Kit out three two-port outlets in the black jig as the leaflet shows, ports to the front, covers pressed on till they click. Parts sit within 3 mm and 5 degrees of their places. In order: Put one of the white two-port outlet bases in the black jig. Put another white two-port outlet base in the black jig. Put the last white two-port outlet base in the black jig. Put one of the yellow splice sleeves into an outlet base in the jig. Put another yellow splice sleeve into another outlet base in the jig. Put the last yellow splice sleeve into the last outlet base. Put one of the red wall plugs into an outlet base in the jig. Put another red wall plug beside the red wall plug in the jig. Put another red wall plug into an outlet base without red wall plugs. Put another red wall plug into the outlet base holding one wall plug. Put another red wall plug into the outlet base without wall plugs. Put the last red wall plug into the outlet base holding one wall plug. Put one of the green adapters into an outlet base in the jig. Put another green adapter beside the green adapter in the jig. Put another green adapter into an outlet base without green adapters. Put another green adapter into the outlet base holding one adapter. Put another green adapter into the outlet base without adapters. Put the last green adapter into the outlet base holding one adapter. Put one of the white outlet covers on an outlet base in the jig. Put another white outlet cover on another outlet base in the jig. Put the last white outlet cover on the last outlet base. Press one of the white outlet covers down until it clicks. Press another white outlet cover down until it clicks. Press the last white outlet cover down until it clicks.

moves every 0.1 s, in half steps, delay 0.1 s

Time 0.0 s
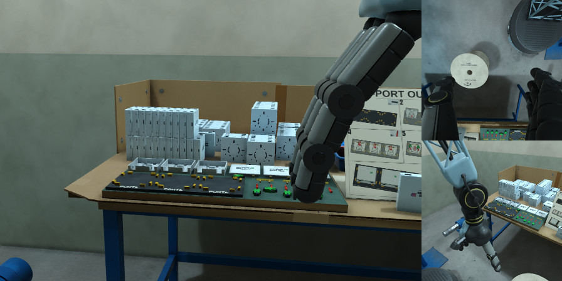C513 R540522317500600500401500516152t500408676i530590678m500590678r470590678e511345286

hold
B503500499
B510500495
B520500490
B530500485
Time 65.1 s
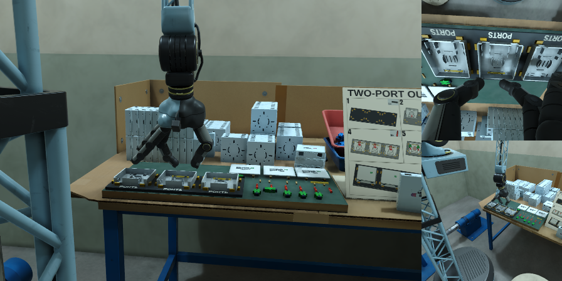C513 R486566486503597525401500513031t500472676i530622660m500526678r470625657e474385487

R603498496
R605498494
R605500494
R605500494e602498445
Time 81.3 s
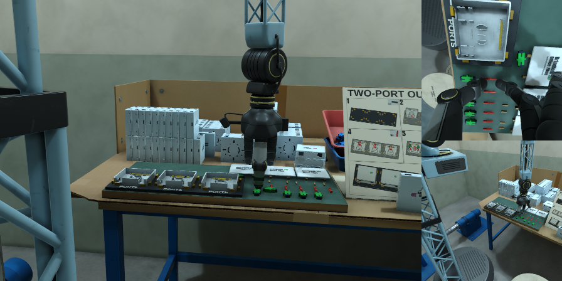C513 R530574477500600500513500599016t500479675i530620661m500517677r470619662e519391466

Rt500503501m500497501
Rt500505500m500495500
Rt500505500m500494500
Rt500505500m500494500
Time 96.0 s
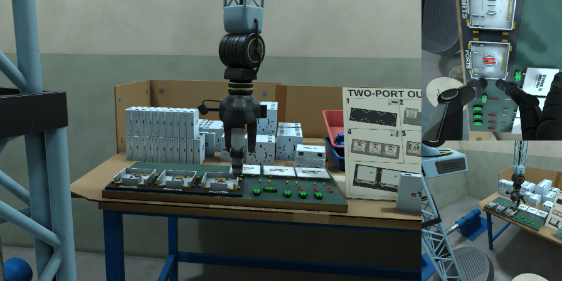C513 R519566476500600500513500599017t500479676i530625657m500519678r470625657e512382468

R603500496
R603500496
R602500494
R596502494e540516469
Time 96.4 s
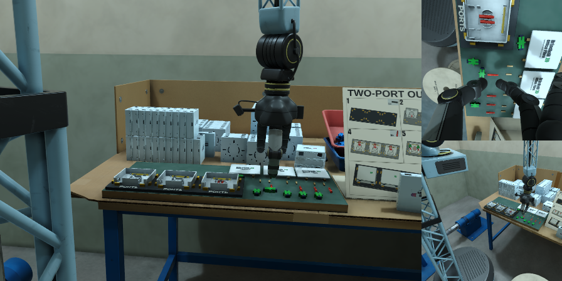C513 R541566475500600500513500599017t500479676i530625657m500519678r470625657e523383460

R578510496
R557516498
R533514500
R514510500
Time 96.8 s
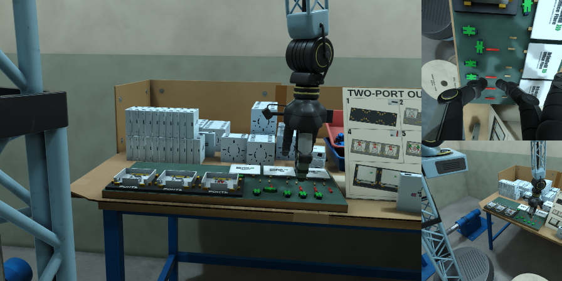C513 R556569474499600500513500599017t500479676i530625657m500519678r470625657e531388454

R503506500
hold
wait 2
R500502500
R500506500
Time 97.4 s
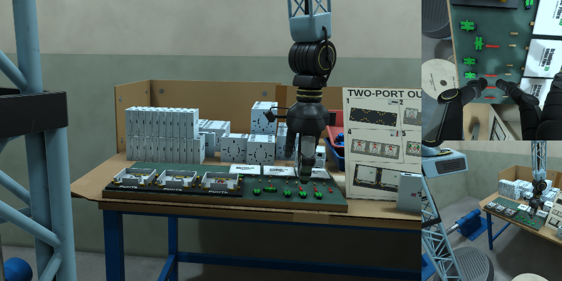C513 R557570474500600500513500599017t500479676i530625657m500519678r470625657e532389454

R500510500
R500512503501498499500
R499512501
R500512500500500500500
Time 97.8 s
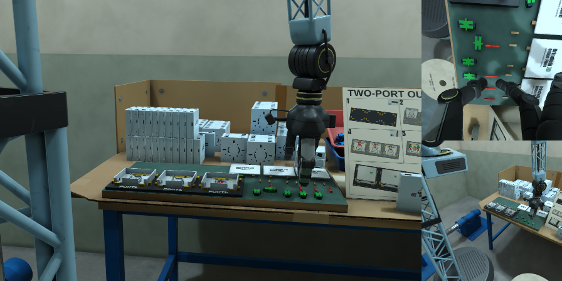C513 R557572474500600500513500599017t500479676i530625657m500519678r470625657e532391454

R500512500
R500510500
R499504499
hold
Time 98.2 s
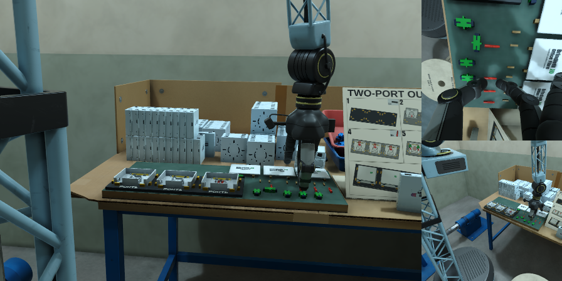C513 R557574474500600500513500599017t500479676i530625657m500519678r470625657e532394454

hold
hold
Rt500502500m500497500
Rt500505500m500495500
Rm500495500
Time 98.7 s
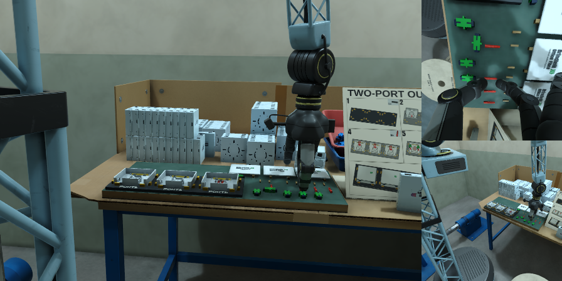C513 R557574474500600500513500599015t500479676i530625657m500518678r470625657e532394454

Rt500505500m500495500
Rt500505500m500495500
Rt500504500m500495500
Rt500501499m500496498r500499501
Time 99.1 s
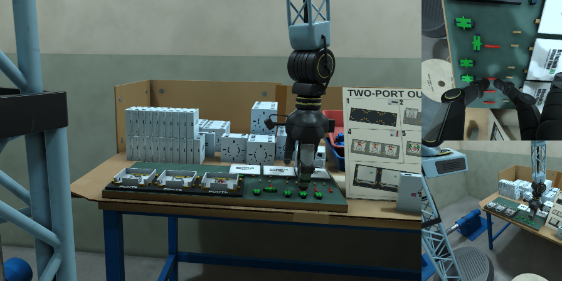C513 R557574474500600500513500599007t500484676i530625657m500514679r470625657e532394454

Rt500501499i500497502r500495505
R500498500i500496504r500494505
R500494500i500496504r500493506
R500486500i500493505r500496503
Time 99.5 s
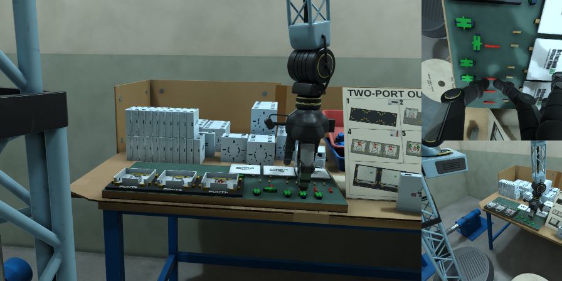C513 R557574474500600500513500599007t500483676i530622660m500513678r470620661e532393454

R497476500i500496503r500495503
R489470500
R470468502i500504497r500496502
R449470504
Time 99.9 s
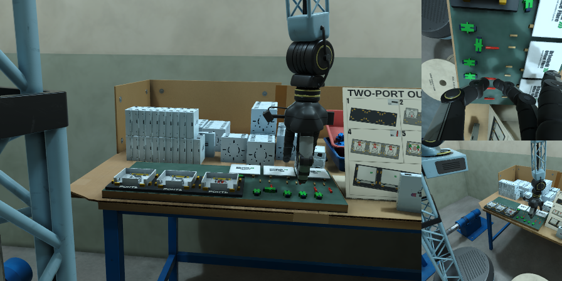C513 R555569474500600500513500599007t500483676i530613667m500513678r470614665e531389454

R425478506
R408486507
R400494504
R397498504
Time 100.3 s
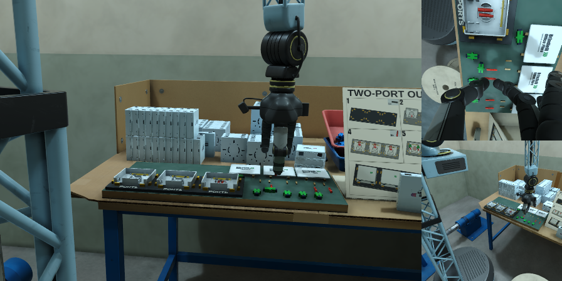C513 R538565475500600501513499599007t500483676i530618663m500513678r470613666e524382459

R395500506
R395500506
R395500506499500501500
R395500506
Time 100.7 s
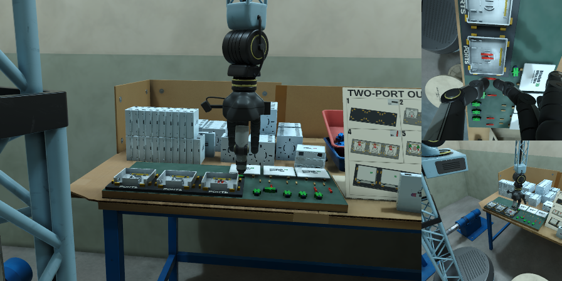C513 R516564477500600500513500599007t500483676i530618663m500513678r470613666e512380467

R397502507
R397502507
R398500506
R408502504
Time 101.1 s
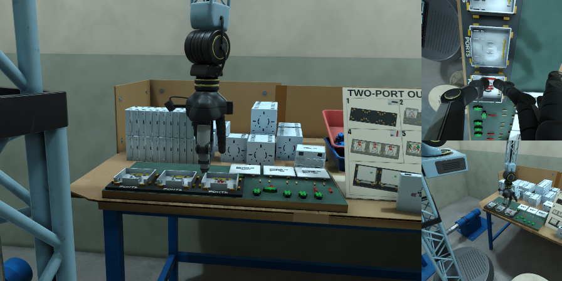C513 R494565479500600500513500599007t500483676i530618663m500513678r470613666e498380476

R427506505
R448510503
R472512501
R490510499
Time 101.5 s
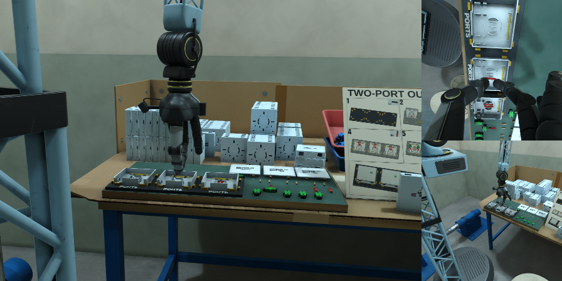C513 R480566479500600500513500599007t500483676i530618663m500513678r470613666e486381481

R500504500
R501500501500502500500
hold
hold
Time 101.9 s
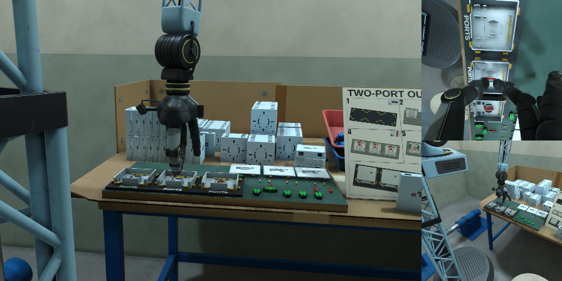C513 R479567480500600500514500599007t500483676i530618663m500513678r470613666e486382482

hold
R500504500e511506497
R499510501e513510498
R500512500e508512500
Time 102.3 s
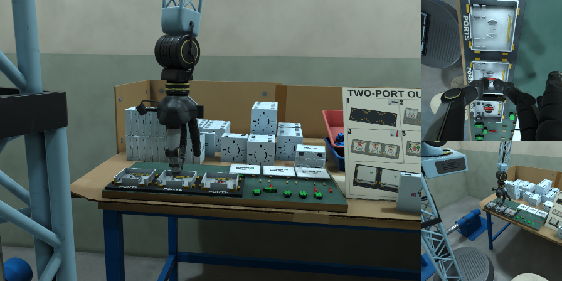C513 R479568480500600500514500599007t500483676i530618663m500513678r470613666e486383482

R500512500e504512501
R499512499e500512503
R500510500e500512503
R500510500e504510501
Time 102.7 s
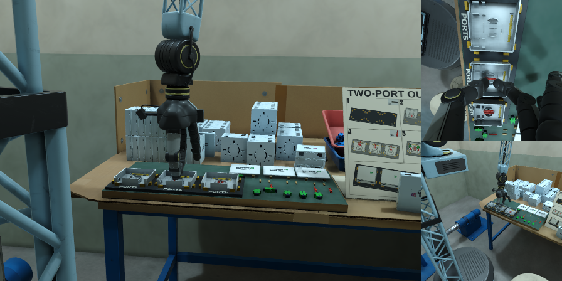C513 R479570479500600500514500599007t500483676i530618663m500513678r470613666e487385482

R500508500e501508501
Re499504501
hold
hold
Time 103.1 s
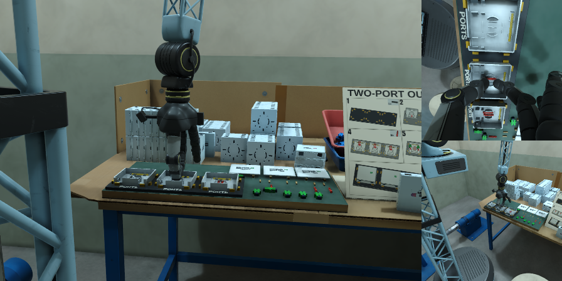C513 R479572480500600500514500599007t500483676i530618663m500513678r470613666e487387483

Rr500500501
Rt500501499i500501499m500498499r500502499
Rt500499500i500504496m500502500r500506496
Rt500496500i500505496m500506500r500510492
Ri500505496m500507500r500510493
Ri500503497m500505500
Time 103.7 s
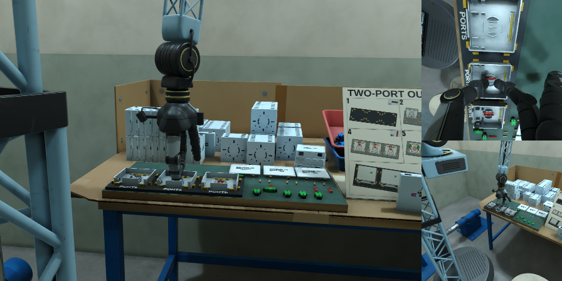C513 R479572480500600500514500599011t500481676i530618663m500516678r470620661e487387483

Rt500498500i500505496
Ri500504496r500501499
hold
R500496500
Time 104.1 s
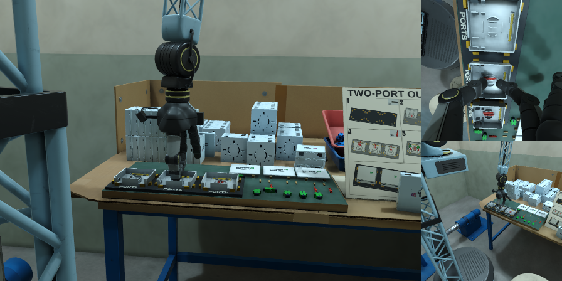C513 R479572480500600500514500599017t500479676i530623658m500519678r470624657e487387483

R500490500
R500482500
R500476500
R508478500
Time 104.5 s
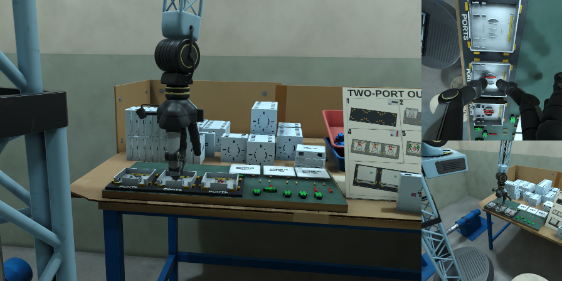C513 R479569479500600500514500599017t500479676i530624657m500519678r470624657e487385482

R520486499
R544494497
R568498495
R589500493
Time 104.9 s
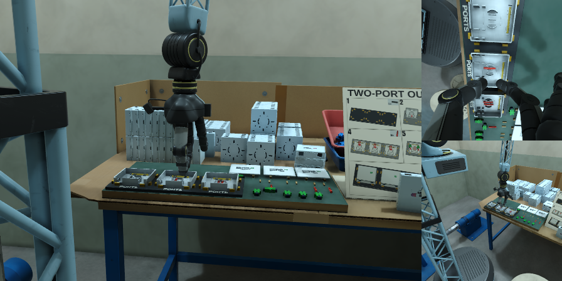C513 R485566479500600500514500599017t500479676i530625657m500519678r470624657e490382480

R602500494
R606498493
R609498493
R607500491
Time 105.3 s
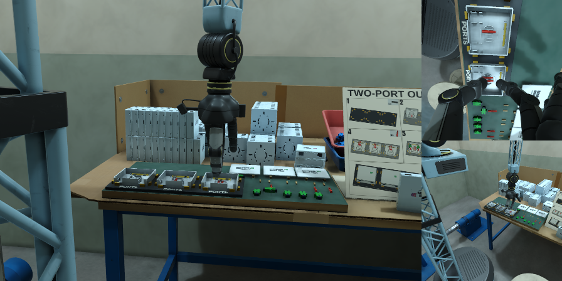C513 R507566477500600500514500599017t500479676i530625657m500519678r470624657e504381473

R607500491
R607500494
R609500493
R607500491
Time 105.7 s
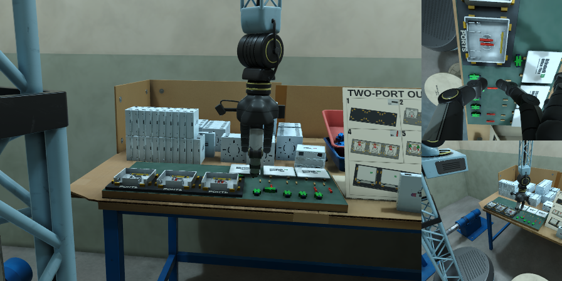C513 R530566476500600500514500599017t500479676i530625657m500519678r470624657e517382465

R607500491
R604500491
R602500491
R588506495501502499500
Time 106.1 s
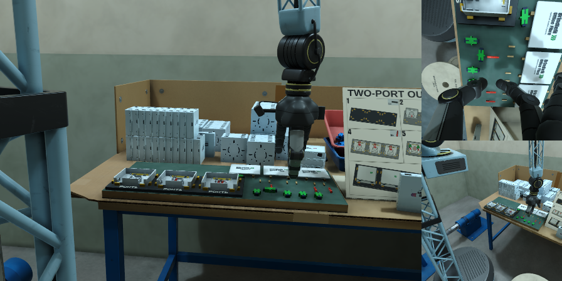C513 R553566474500600500514501599017t500479676i530625657m500519678r470624657e528385456

R566514497
R540516499
R518514498
R506506500
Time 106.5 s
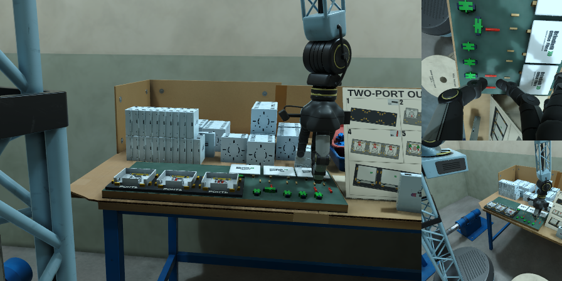C513 R566569473500600500514500599017t500479676i530625657m500519678r470624657e535390450

hold
hold
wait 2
R500504500
R500510500500498500500
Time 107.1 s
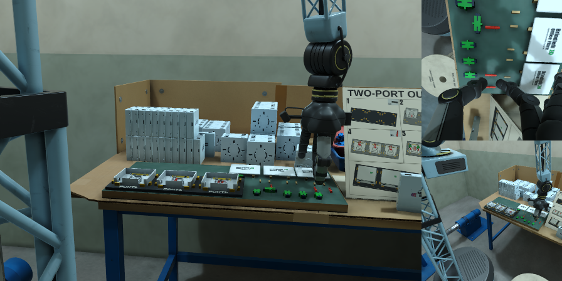C513 R566570473500600500514500599017t500479676i530625657m500519678r470624657e535391450

R500512500
R499512501
R499510501
R500510500
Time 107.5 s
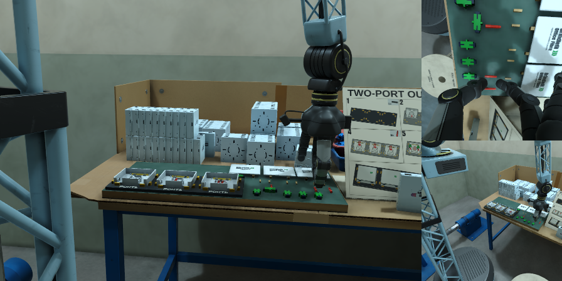C513 R566572473500600500513500599017t500479676i530625657m500519678r470624657e536393451

R500510500
R500510500
hold
hold
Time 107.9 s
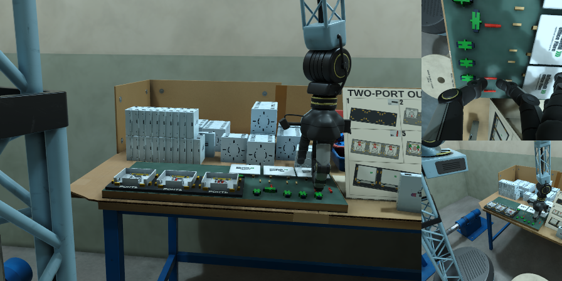C513 R566574473500600500513500599017t500479676i530625657m500519678r470624657e536395451

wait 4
Rt500504500m500497500
Rt500506500m500496500
Rm500496500
Rt500506500m500495500
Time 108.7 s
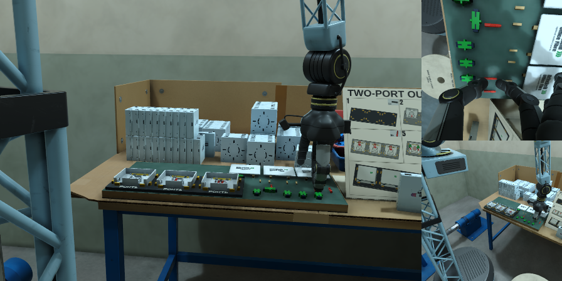C513 R566574473500600500513500599013t500481676i530625657m500517678r470624657e536396451

Rt500506500m500495500
Rt500505500
Rt500502498i500499501m500497498r500499501
Rt500502498i500495505m500496498r500495505
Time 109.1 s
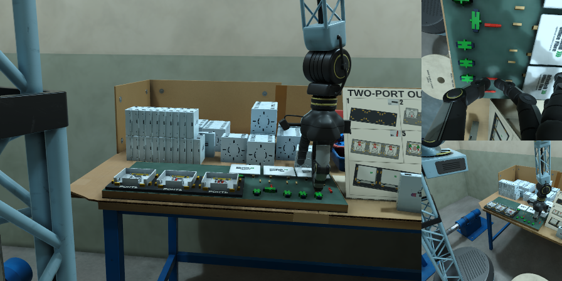C513 R566574473500600500513500599006t500486677i530625657m500515679r470624657e536395451

R500498500i500494505r500494505
R500492500i500493506r500493506
R499484499i500496503r500497503
R499476499i500495503
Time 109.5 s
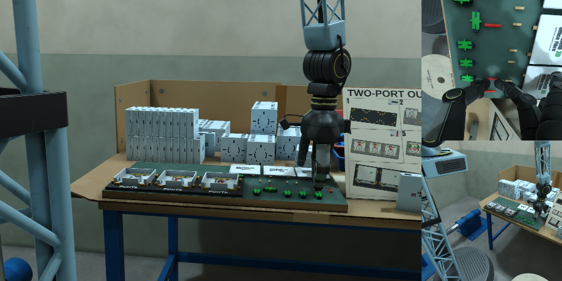C513 R566574473500600500513500599007t500485676i530619662m500515678r470617664e536395451

R489470500
R472466504
R448472503i500499501r500499500
R427478505
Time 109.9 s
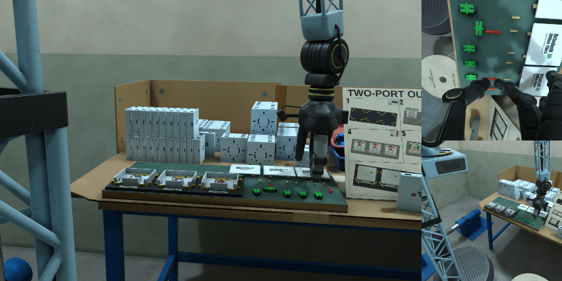C513 R563568473500600500513500599007t500485676i530614665m500515678r470618663e534389451

R412488505i500499501r500498501
R404494508r500496503
R398498506
R398500506499500501500
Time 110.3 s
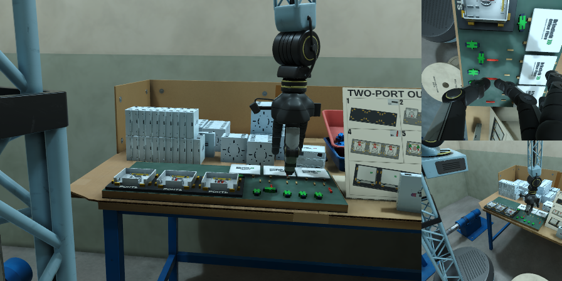C513 R545565474501600500513500599007t500485676i530613666m500515678r470616664e526382457

R400500507
R401500506
R401500506
R398500506
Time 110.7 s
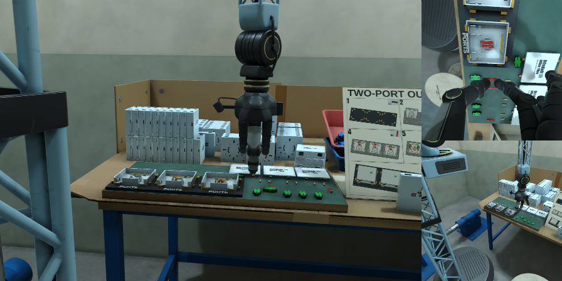C513 R524565476500600500514500599007t500485676i530613666m500515678r470613666e515380466

R398500506
R400500507
R403500507
R404500506
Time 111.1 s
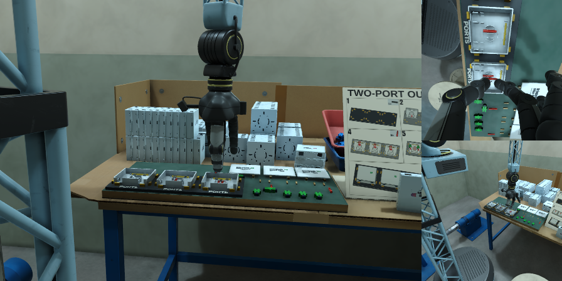C513 R502565477500600500514500599007t500485676i530613666m500515678r470613666e502380474

R415504505e453504524
R435508505e467510518
R458510501e476512513
R479510499e490512507
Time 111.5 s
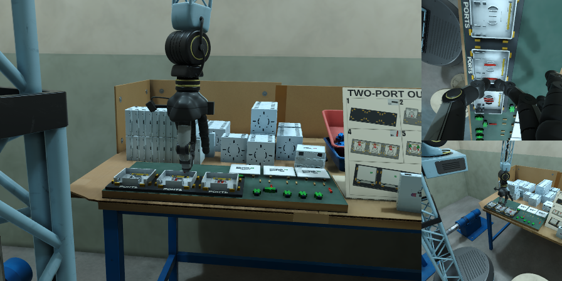C513 R484565479500600500514500599007t500485676i530613666m500515678r470613666e490381480

R492508500e500508503
Re503504500
hold
hold
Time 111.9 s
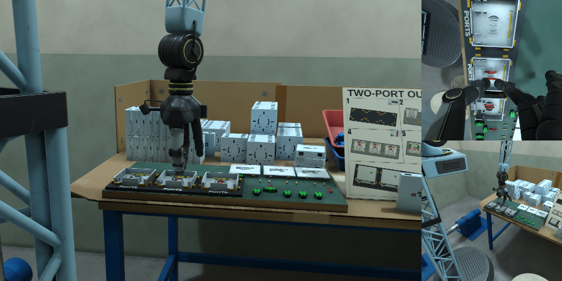C513 R481567479500600500513500599007t500485676i530613666m500515678r470613666e489382481

hold
R501502499
R501506499
R499510499
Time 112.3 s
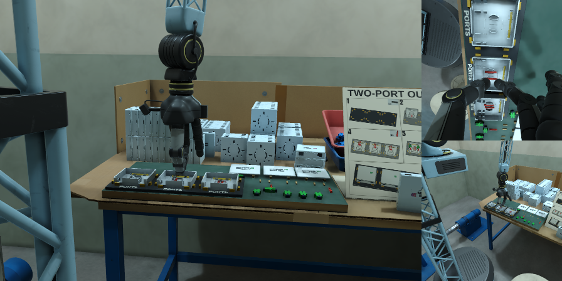C513 R481567479500600500513500599007t500485676i530613666m500515678r470613666e489382481

R499512499
R500512500
R500512500
R500510500
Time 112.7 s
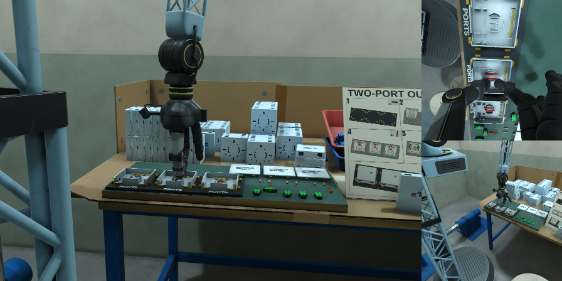C513 R481570479500600500513500599007t500485676i530613666m500515678r470613666e489385481

R500510500
hold
R500504500
hold
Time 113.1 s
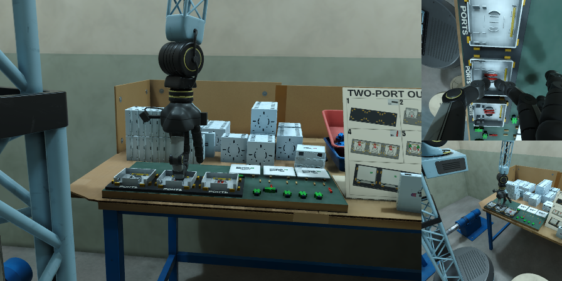C513 R481572479500600500513500599007t500485676i530613666m500515678r470613666e490387482

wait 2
Rt500501499i500502499m500497498r500502498
Rt500497500i500507495m500501499r500507495
Rt500494500i500510492m500504500r500511491
Rt500494500i500509492r500510492
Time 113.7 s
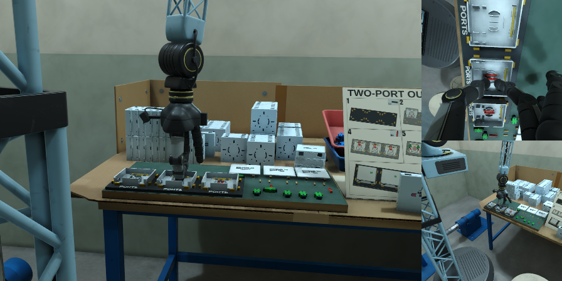C513 R481572479500600500513500599007t500484676i530616664m500515678r470615665e490387482

Ri500506495
Rt500496500
Rt500498500
hold
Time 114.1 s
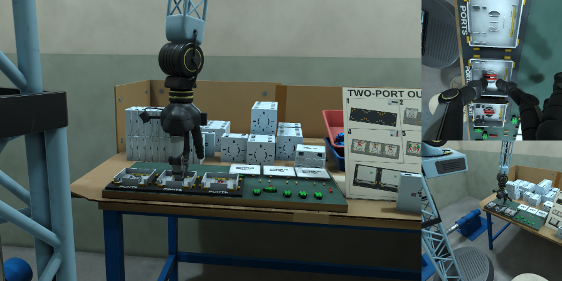C513 R481572479500600500513500599017t500479676i530625657m500519678r470624657e490387482

R500496500
R500490500
R500482500
R501476499
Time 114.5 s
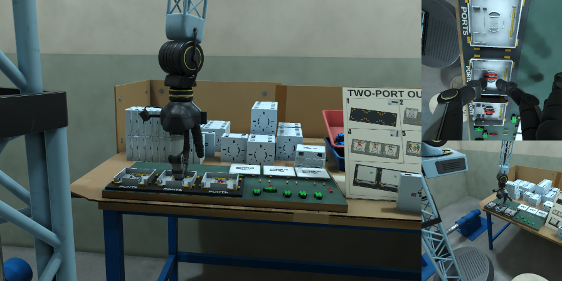C513 R481571479500600500513500599017t500478676i530625657m500519678r470624657e490386482

R508474500
R518478498
R538486497
R561494497
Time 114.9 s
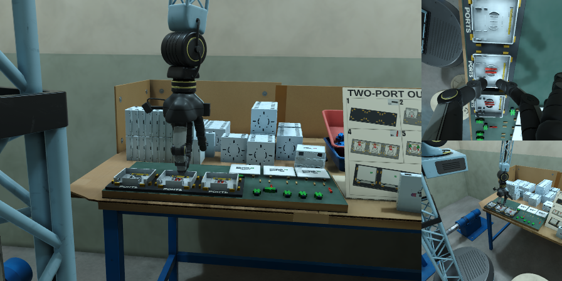C513 R484566478500600500513500599017t500478676i530625657m500519678r470624657e490381480

R582498495501500499500
R595500493500500497500
R600500493
R600500493
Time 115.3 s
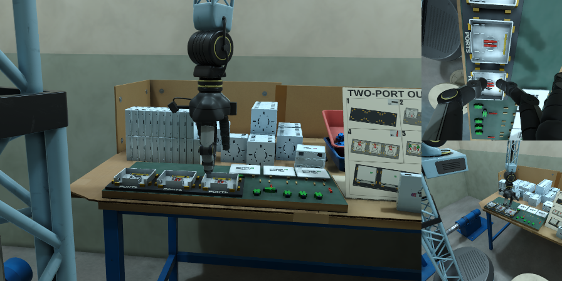C513 R502565477501600500513500599017t500478676i530625657m500519678r470624657e500380475

R600500493500500497500
R600500493
R599500494
R602500494
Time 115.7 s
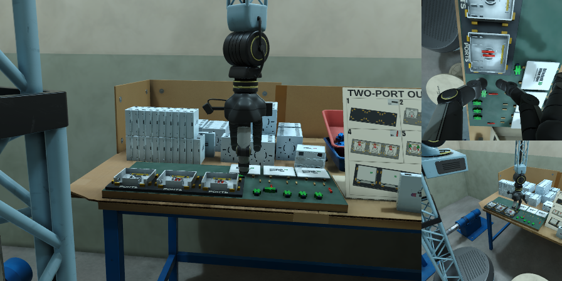C513 R523565476502600500513500599017t500478676i530625657m500519678r470624657e511381468

R603500493500500497500
R600500493
R599500494
R600500493501500499500
